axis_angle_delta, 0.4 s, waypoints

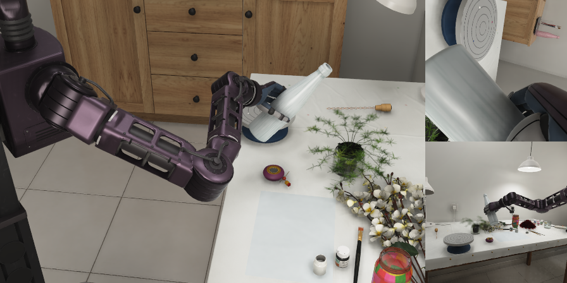R 601 -224 962, 59 -58 -56, 65 75 -10, 51, tips 14 9 104, 18 71 105, 3 72 105, -10 74 102, -23 75 92. Camera -287 -1166 1809, 47 66 -59, 81 -59 -2

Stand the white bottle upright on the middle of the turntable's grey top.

position: 5.4 9.0 1.1; rotation: -0.55 -0.83 0.09 21.4; gripper: 3.5; thumb: 0.0 4.0 -1.2; index: -0.1 -2.2 -0.4; middle: 0.0 -1.3 -0.3; ring: 0.0 -0.6 0.0; little: 0.0 -0.3 0.1
